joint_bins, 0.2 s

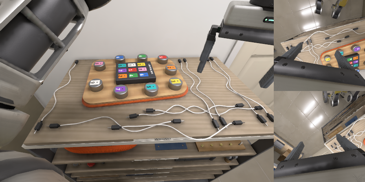R joints -6 116 28 105 -60 102 -154, 343 -381 292, 0 0 -100, 0 100 0, 110. L joints 115 4 -88 79 114 -98 77, 400 -50 267, 0 0 -100, 0 100 0, 110. Torso joints 345. Base. Head 26 43. Camera 114 36 423, 65 32 -69, 43 -90 0

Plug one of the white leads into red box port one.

128 128 128 128 128 128 128 255 128 128 128 128 128 128 128 255 128 128 128 128 128 128
